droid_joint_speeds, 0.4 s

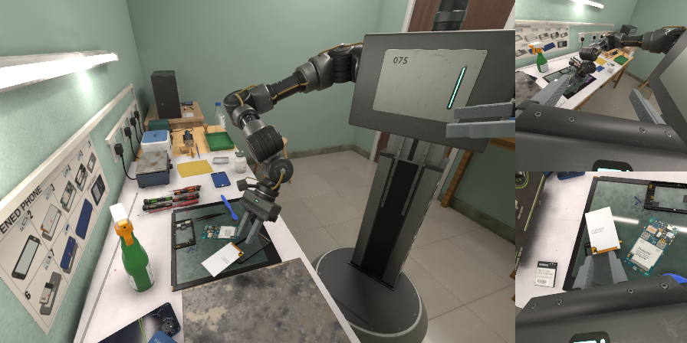R joints 66 35 -90 104 -62 -54 -33, 575 -215 50, 58 -2 -82, -4 -100 0, 28. L joints 49 54 -21 140 -53 18 -85, 379 123 408, 6 -96 -26, -100 -7 3, 110. Torso joints 740. Camera 897 156 521, -62 -62 -48, -71 71 0

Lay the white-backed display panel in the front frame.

[0.08, -0.03, 0.05, -0.40, 0.19, 0.36, -0.43, 0.34, 0.00, 0.00, 0.00, 0.00, 0.00, 0.00, 0.00, 0.00, 0.000]
